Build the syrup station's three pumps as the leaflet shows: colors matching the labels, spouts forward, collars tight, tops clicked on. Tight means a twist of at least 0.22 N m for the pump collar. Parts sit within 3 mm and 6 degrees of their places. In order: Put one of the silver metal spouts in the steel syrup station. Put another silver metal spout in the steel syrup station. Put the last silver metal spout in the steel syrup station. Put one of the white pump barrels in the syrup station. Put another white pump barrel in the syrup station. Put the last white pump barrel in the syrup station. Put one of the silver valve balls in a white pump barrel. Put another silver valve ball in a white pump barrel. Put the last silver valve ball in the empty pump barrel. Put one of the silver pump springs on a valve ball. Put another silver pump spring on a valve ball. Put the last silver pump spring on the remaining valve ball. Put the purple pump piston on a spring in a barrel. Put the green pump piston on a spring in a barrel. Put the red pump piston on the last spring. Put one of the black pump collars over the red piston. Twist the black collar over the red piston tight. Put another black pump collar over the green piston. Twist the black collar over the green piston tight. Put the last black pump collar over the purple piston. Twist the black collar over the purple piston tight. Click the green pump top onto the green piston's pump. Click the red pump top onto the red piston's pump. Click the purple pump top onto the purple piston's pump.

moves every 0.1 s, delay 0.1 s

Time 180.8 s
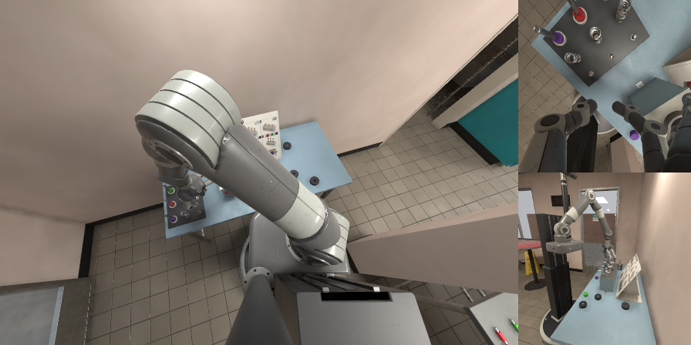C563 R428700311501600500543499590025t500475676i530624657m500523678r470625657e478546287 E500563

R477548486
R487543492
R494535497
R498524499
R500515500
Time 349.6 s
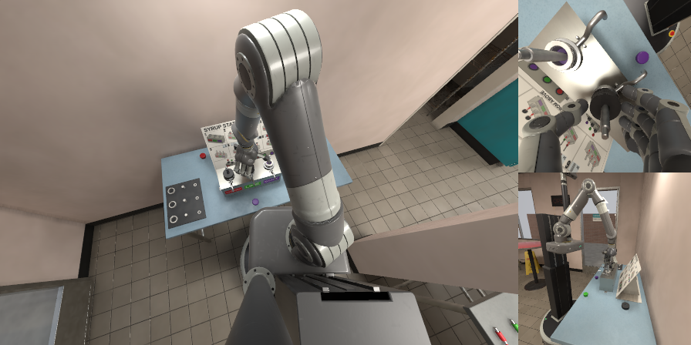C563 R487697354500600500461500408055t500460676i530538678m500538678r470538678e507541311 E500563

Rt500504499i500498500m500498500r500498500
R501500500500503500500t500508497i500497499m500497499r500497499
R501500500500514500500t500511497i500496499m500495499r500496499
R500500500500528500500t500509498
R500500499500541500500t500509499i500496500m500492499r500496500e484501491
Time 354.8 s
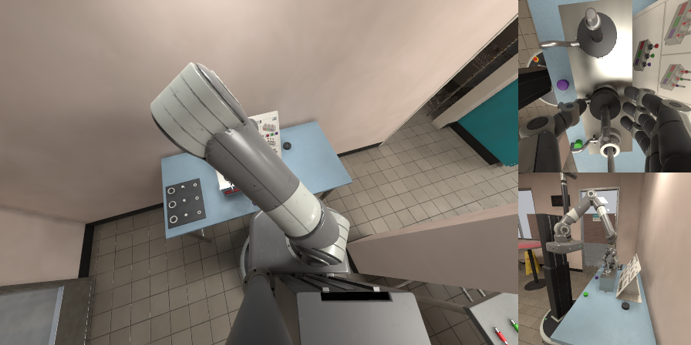C563 R487697354500600500475500597062t500456676i530542678m500542678r470541678e479549294 E500563

R500499500500446499500
R501500500499446500500
R501500501499446500500e520493513
R500500501500446500500
R500500500500446500500
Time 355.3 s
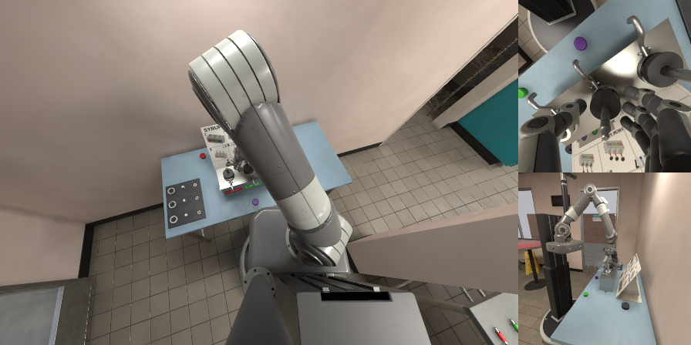C563 R487697354500600500403500526062t500456676i530542678m500542678r470541678e491544302 E500563

R500499500500446500500e518496511
R500500501500446500500
R500500500500446500500
R500500501500448500500t500504500i500496500m500496500r500496501
R500501500499456500500t500505500i500495500m500495500e512500508
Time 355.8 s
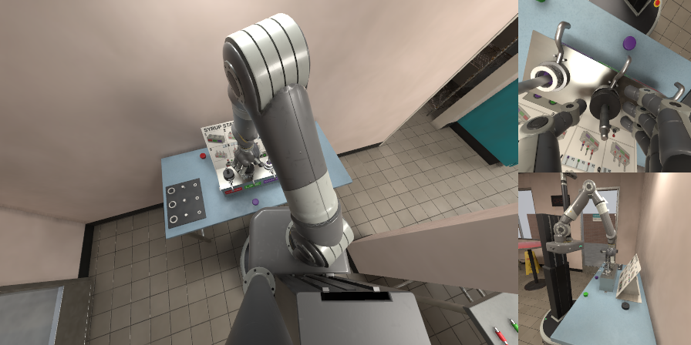C563 R488697354500600501430501428062t500456676i530542678m500542678r470541678e502541308 E500563

R500502500500467500500i500495500m500495500r500495500
R499502500500482500500t500505500i500495500m500495500r500495500
Rt500505500i500495500m500495500r500494500
Rt500505500i500495500m500499500r500495500
Rt500505500i500495500r500495500
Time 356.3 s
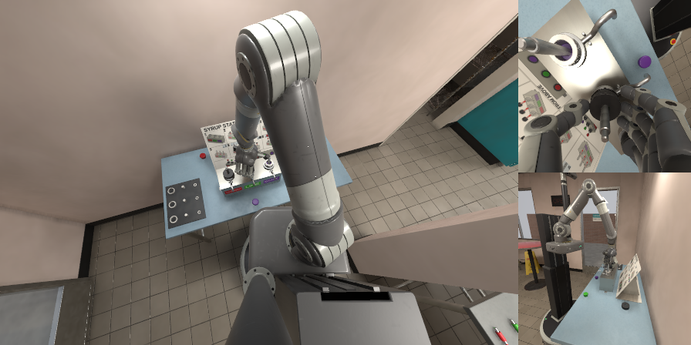C563 R487698354500600500466500406051t500463676i530534678m500537678r470534678e506541311 E500563

Rt500499500i500495500r500495500
Rt500499500i500495500r500495500
Ri500495500r500495500
Ri500495500r500495500
Ri500495500r500495500
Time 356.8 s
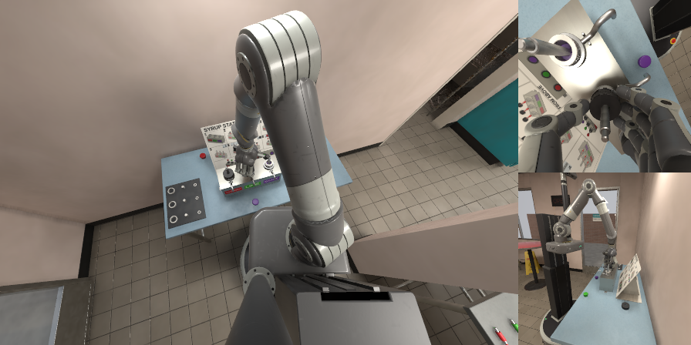C563 R487698354500600500465500406052t500462676i530527678m500537678r470527678e506541311 E500563

Ri500495500r500495500
Ri500495500r500495500
Ri500495500r500495500
R501500500500502500500i500499500r500495500
R501500500500514500500r500495500
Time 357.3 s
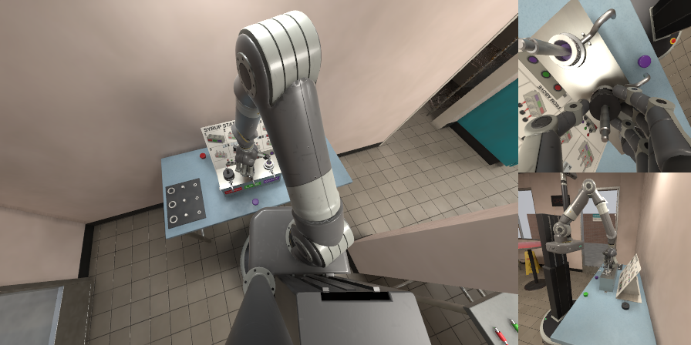C563 R487698354500600500465500407052t500462676i530522678m500537678r470520678e506541311 E500563

R501500500500528500500r500494500
R501500500500541500500r500493500
R501500500500551500500r500493499e482502490
R501500500500555500500r500492499
R501500499500555500500r500491499
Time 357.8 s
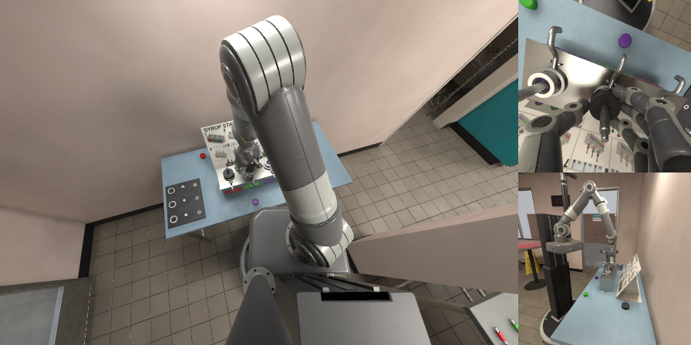C563 R487698354500600500412500453052t500462676i530522678m500537678r470517680e501542308 E500563

R501501499500555500500e479505488
R501501499500555500500t500501500i500499500r500495498
R501501498500555499500t500507498i500496499m500496499r500493497
R501501498500555500500t500514497i500493498m500493499r500491496
R500501498500555500500t500518495i500491497m500491498r500488495e476509486
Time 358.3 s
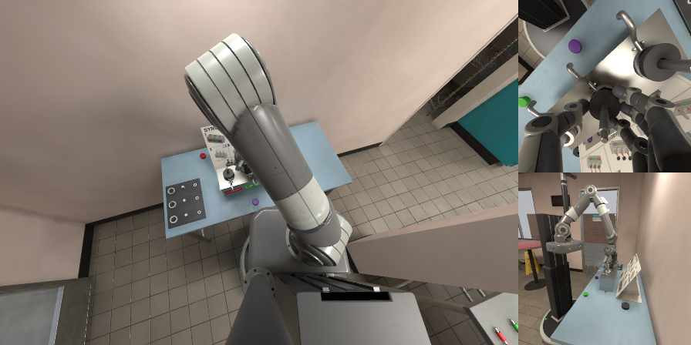C563 R487698354500600500417500555050t500462676i530521678m500536678r470515680e490544302 E500563

R500500498499555500500r500488495
R499500498500555500500i500491497m500491498r500487495e475513484
R499500499500555500500
R499500499500555500500
R498500499500555500500r500488495e474518483
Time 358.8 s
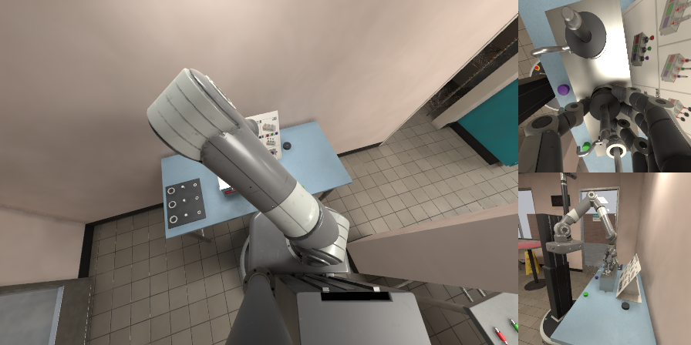C563 R488698354500600500509500600048t500464676i530520678m500535678r470514679e477550294 E500563

R498500499500555500500
R498500500500555500500
R498500500500555500500e477522485
R499500501500555500500
R499500501500555500500e479525486
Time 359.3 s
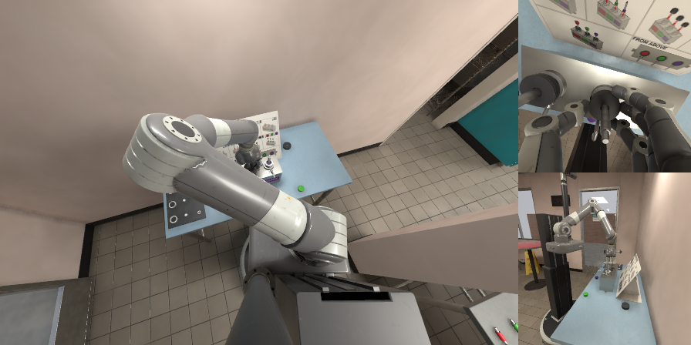C563 R487698354500600500592500539048t500464676i530520678m500535678r470514679e464561285 E500563

R499500501500554500500
R499500501500547500500
R500500502500539500500
R500500502500535501500e489517493
R500499501501533500500i500497499r500484494
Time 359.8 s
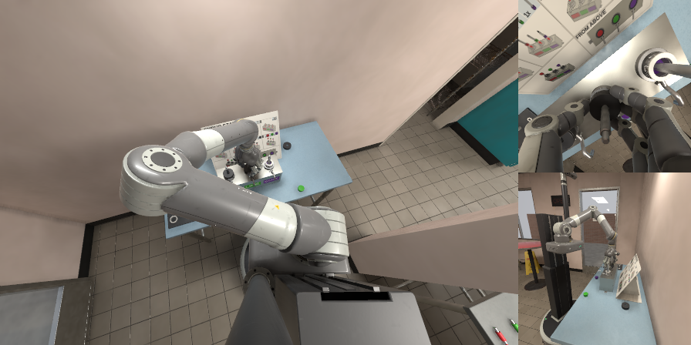C563 R487698354500600500588500453048t500464676i530516677m500535678r470516680e454573279 E500563

R500499500501531500500
R499499499500530500500i500503501m500490498r500480493
R499500499500530500500
R499500500501528500500r500478492
R499500499500518500500r500479492
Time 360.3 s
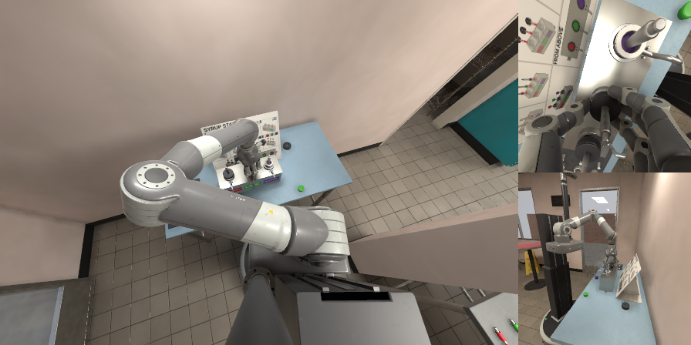C563 R487698354500600500550500413048t500464675i530513676m500535678r470519681e450581276 E500563

hold
Ri500506502
Ri500507502r500480493
Rt500512497i500505501m500492498r500484494
R498499499t500504499i500502500m500497499r500494498
Rt500499500i500501500m500501500r500501500
Rt500498500i500502500m500502500r500501500
Rt500496500i500504500m500503500r500502499
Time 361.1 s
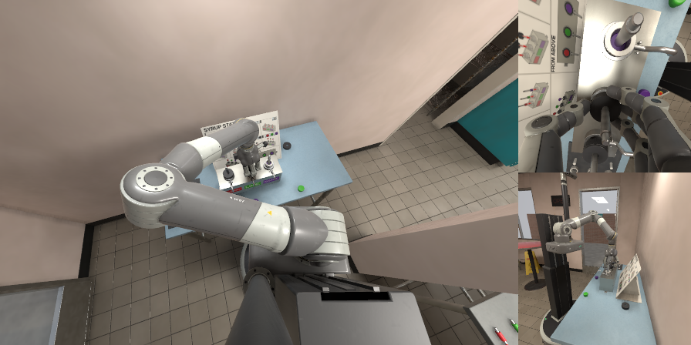C563 R487698354500600500542500409050t500464675i530511676m500537678r470522681e449583275 E500563

R498499498t500495500i500506500m500504500r500503499
Rt500488500i500519501m500512500r500515497
R498499498500500500500t500490500i500533502r500524496
Rt500495500i500534501m500506500
R501500499t500501500i500521501m500498500r500510499
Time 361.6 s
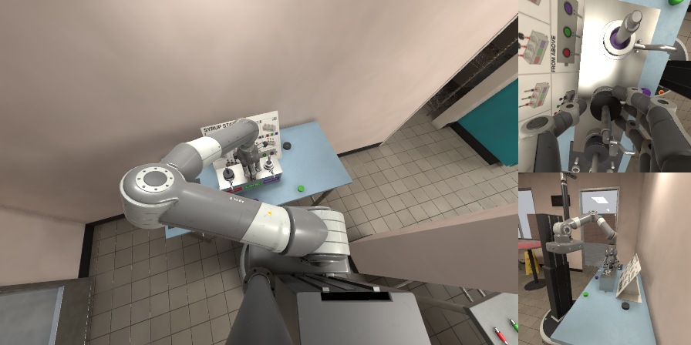C563 R487698354500600500540500409069t500455676i530527677m500547678r470535679e449583275 E500563

R502499500i500505500m500494500r500500501
R501494500i500497501m500494500r500496501
R500487500
R500480499
R501475499
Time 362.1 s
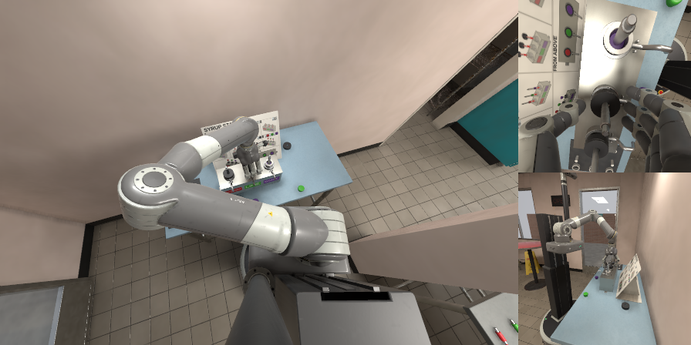C563 R487695354500600500540500409065t500455676i530544678m500543678r470543678e450581274 E500563

R500474500i500499500e505487491
R500474500
R500474500
R501473501
R504472504
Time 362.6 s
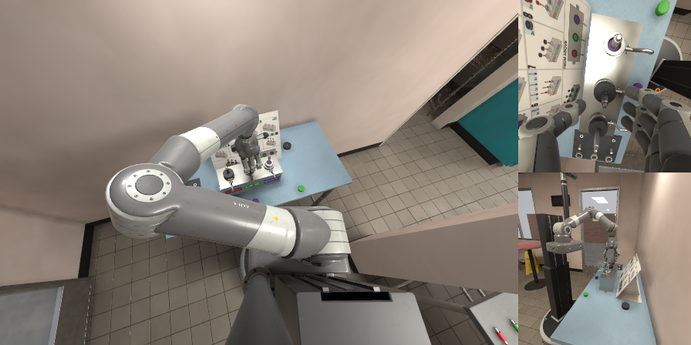C563 R487680354500600500541500409064t500455676i530542678m500543678r470542678e453572269 E500563

R509472509t500498500i500502500m500502500r500502500
R519481520
R530492531
R539502540
R543509544
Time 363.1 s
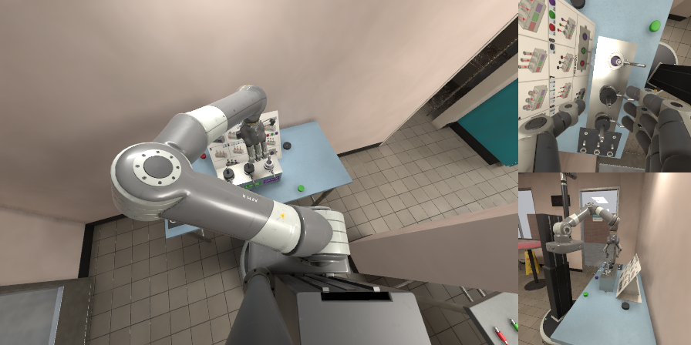C563 R495668363500600500541500409067t500454676i530544678m500544678r470544678e459565278 E500563

R544511545501498500500
R544512545501496500500
R543512544501494500500
R542511543501491500500
R542511543501488500500
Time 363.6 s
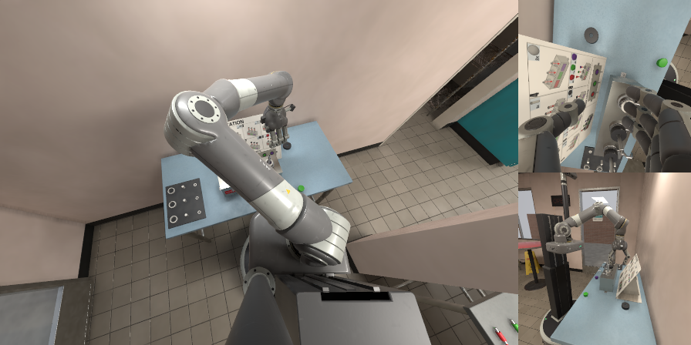C563 R520674387500600499546499411067t500454676i530544678m500544678r470544678e470569310 E500563

R542512543501487500500
R540514541502486500500e533517541
R537518538502486500500
R528528530501486500500
R518538520501487500500
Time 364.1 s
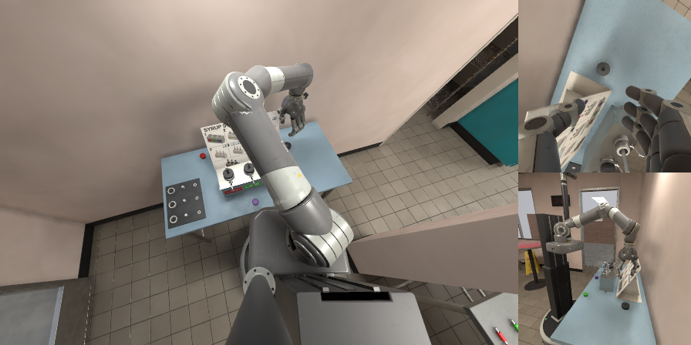C563 R542682410500600499566499425067t500454676i530544678m500544678r470544678e489578335 E500563

R508548509502488500500
R501556502502487500500
R499558500502488500500e501530511
R499555500501490500500
R498546499501492500500
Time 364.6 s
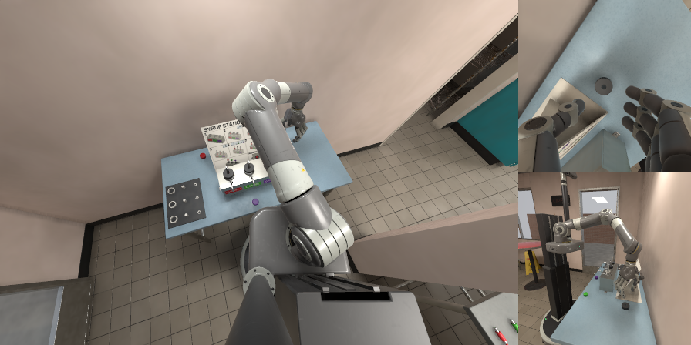C563 R548709415500600499583500443067t500454676i530544678m500544678r470544678e497593345 E500563

R498536499501494500500
R498524499
R500515499501498500500
R500507499
R500502500
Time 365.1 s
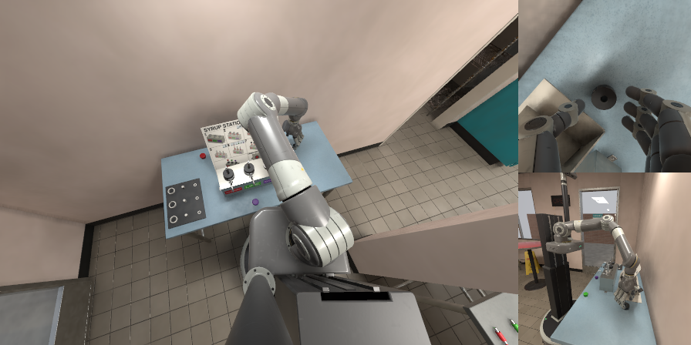C563 R548727415500600500588500452067t500454676i530544678m500544678r470544678e499603349 E500563

hold
hold
R499503500
R499508500
R500513500
R500514500
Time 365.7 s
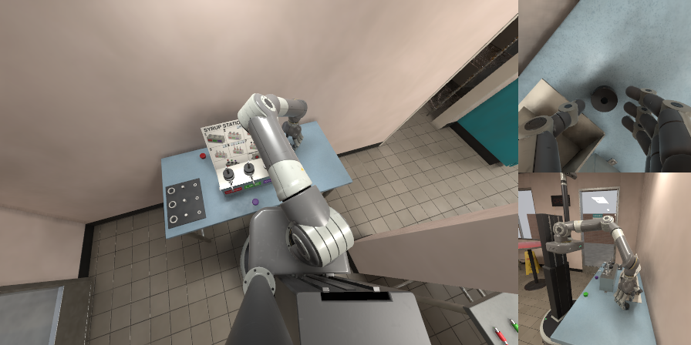C563 R547729415500600500588500452067t500454676i530544678m500544678r470544678e499604349 E500563

R500512500
R500508500t500504500i500496500m500496500r500496500
R500504500t500512500i500488500m500488500r500488500
R500502500m500488500r500488500
Rt500512500i500488500m500488500r500488500
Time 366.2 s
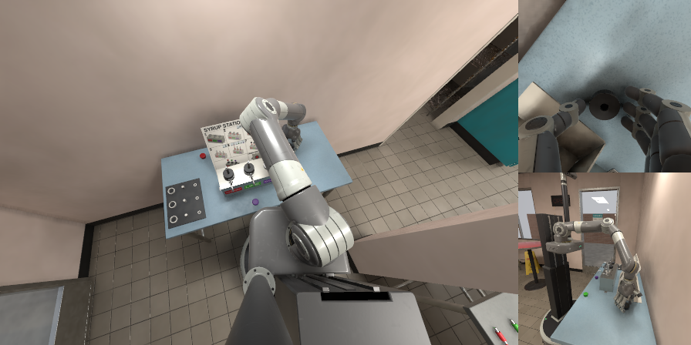C563 R547734415500600500588500452061t500457676i530541678m500541678r470541678e500608350 E500563

Rt500502500i500499500m500499500r500499500
Rt500506498i500499499m500496499r500499499
Rt500512497i500498499m500493498r500497499
Rt500515496i500495498m500491497r500495498
Rt500515496i500493498m500487497r500493498
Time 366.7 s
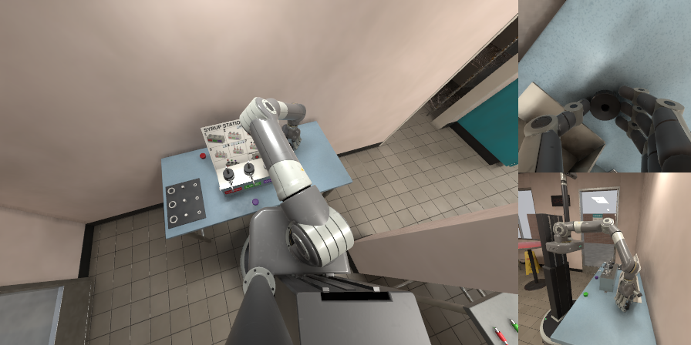C563 R547734415500600500588500452049t500464675i530532677m500537679r470532678e500608350 E500563

Ri500494499m500484497r500494499
Rm500482497
Rt500512497r500497500
Ri500498500
Rt500513497m500481496r500497499
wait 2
R500494500
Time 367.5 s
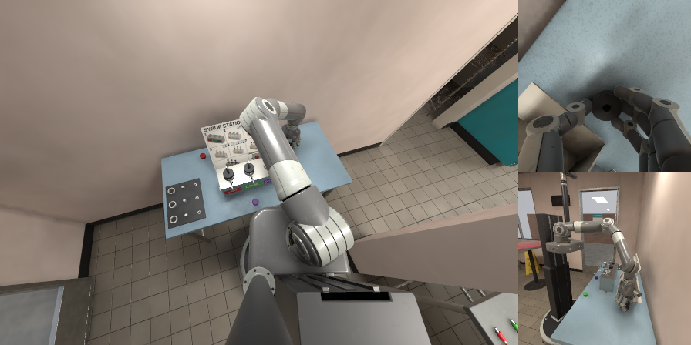C563 R547734415500600500588500452048t500467675i530524676m500538679r470523676e500608350 E500563

R502486500500497500500
R508481502500488500500
R515479504500479500500e510486502
R522482505500471500500e518486505
R523485505500465500500m500480496r500499500
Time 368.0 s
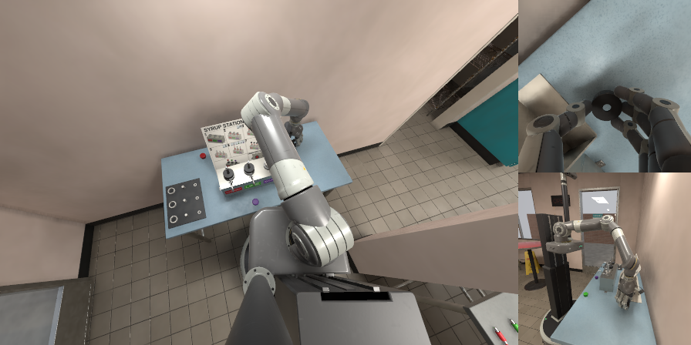C563 R551727416500600500595500469048t500467675i530524676m500538679r470523676e502602350 E500563

R519487502500462500500
R512486498500461500500
R504484494500461500500
R498482491500461500500
R495481489499461499500
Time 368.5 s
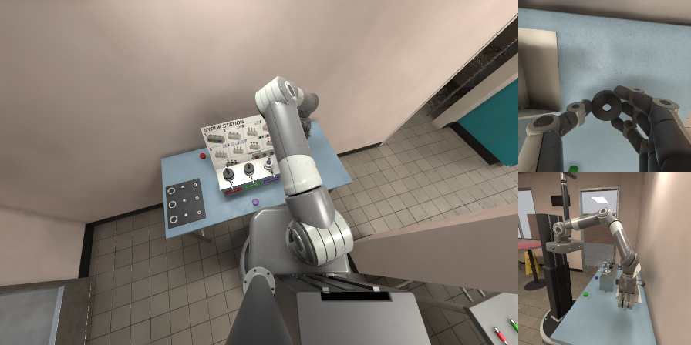C563 R559719416500600501592500540048t500467675i530524676m500538679r470523676e514591351 E500563

R492480487499462499500
R490479486499462500500e504471488
R490479485499463500500e504471486
R488479484500463500500e505470485
R487479483499463500500
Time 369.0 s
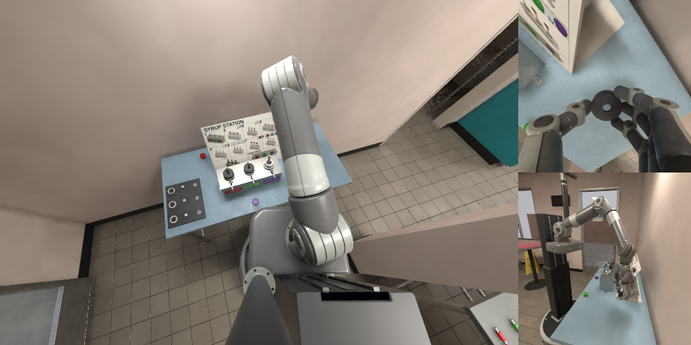C563 R555708409501600500540499592048t500467675i530524676m500538679r470523676e517573345 E500563

R486478482499464500500
R486479481499464500500
R486479481499464500500
R485479481499465500500
R485479481499465500500
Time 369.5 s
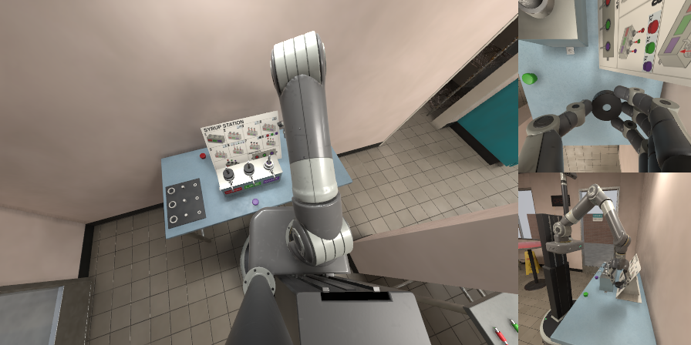C563 R547696399500600501470499595048t500467675i530524676m500538679r470523676e521556334 E500563

R486479480499465500500e506477478
R486480480499464500500e505479478
R485481479499464500500e507480478
R485481479499464500500e508480478
R485482479499464500500e507482478
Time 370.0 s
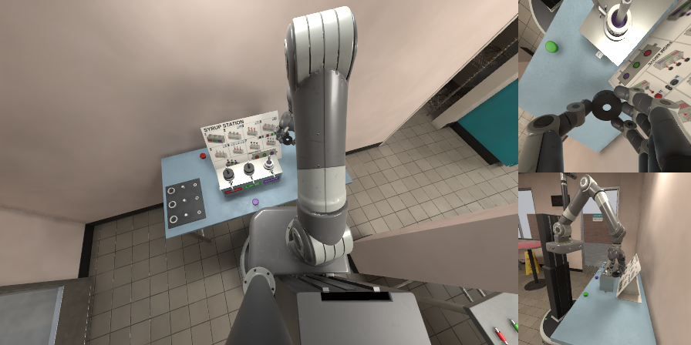C563 R538684388500600501416500553048t500467675i530524676m500538679r470523676e525543321 E500563

R484484479499464500500
R483485479499465500500
R483486479499465500500
R482487479499464500500
R481488479500464500500
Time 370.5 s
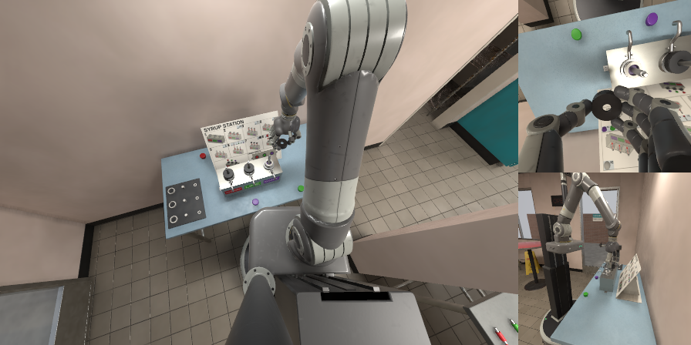C563 R529675376500600500401500486048t500467675i530524676m500538679r470523676e529534308 E500563

R479489480500464500500
R478491481499467500500
R478494483499471500500
R481502487499477500500
R487509491500483500500
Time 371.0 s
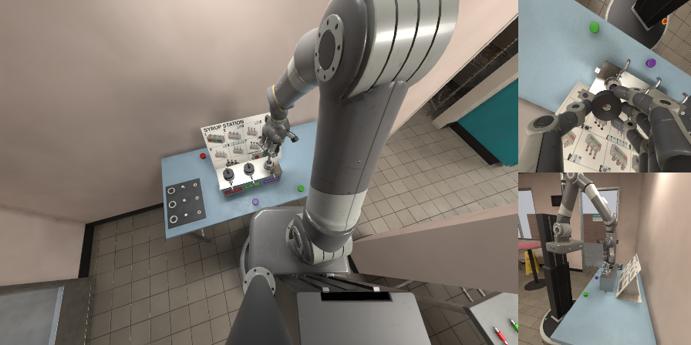C563 R518670365500600500430501428048t500467675i530524676m500538679r470523676e531529299 E500563

R493513495500490501500
R498511499499496501500
R500505500
R500501500
hold
